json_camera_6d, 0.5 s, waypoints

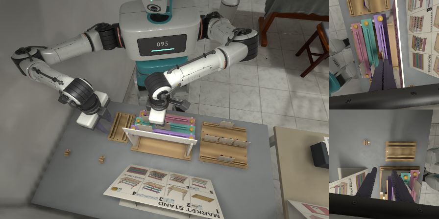R -241 67 716, 2 46 89, 31 -84 43, 40. L -11 54 703, 3 46 89, -18 88 -45, 1. Base. Camera 1730, -2 -47 -88
{"right": {"position": [-0.241, 0.067, 0.716], "rotation": [-0.949, -0.272, 0.158, 0.314, -0.844, 0.435], "gripper": 0.040}, "left": {"position": [-0.011, 0.054, 0.703], "rotation": [0.983, 0.146, -0.111, -0.180, 0.875, -0.449], "gripper": 0.001}, "base": [0.000, 0.000, 0.000]}

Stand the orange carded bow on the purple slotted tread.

{"right": {"position": [-0.240, 0.068, 0.716], "rotation": [-0.949, -0.272, 0.158, 0.314, -0.844, 0.434], "gripper": 0.040}, "left": {"position": [-0.016, 0.074, 0.735], "rotation": [0.983, 0.148, -0.106, -0.180, 0.872, -0.455], "gripper": 0.000}, "base": [0.000, 0.000, 0.000]}
